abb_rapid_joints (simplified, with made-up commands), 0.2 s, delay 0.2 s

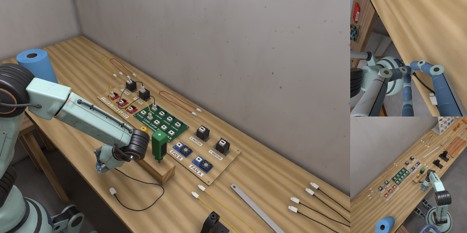R joints 40 14 110 26 88 21, 273 -118 939, -22 64 -74, 20 -71 -67, 5, tips 0 -2 143, 15 4 145, -13 4 145. Torso joints 153. Base. Camera 61 -661 1679, 55 48 -69, 68 -73 4
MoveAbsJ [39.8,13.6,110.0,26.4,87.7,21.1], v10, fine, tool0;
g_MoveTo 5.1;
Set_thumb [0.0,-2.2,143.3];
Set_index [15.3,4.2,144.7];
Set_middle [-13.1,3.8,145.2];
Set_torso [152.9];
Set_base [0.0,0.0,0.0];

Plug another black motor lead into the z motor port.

MoveAbsJ [25.0,5.8,113.2,21.5,83.9,21.9], v300, fine, tool0;
g_MoveTo 0.0;
Set_thumb [0.0,4.8,139.2];
Set_index [-6.7,-1.9,132.7];
Set_middle [9.9,-3.3,131.2];
Set_base [0.1,-0.1,0.0];
